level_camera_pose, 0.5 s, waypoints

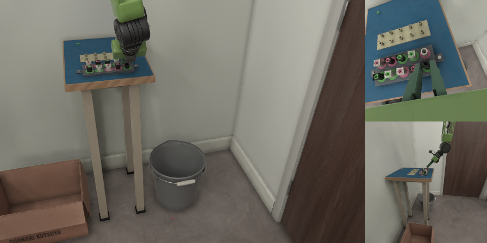R -184 565 1161, -19 75 64, 96 0 29, 19. Camera 1401, 2 58 81, 100 -4 0
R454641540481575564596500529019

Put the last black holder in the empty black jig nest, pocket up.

R454645540481575564596500528014
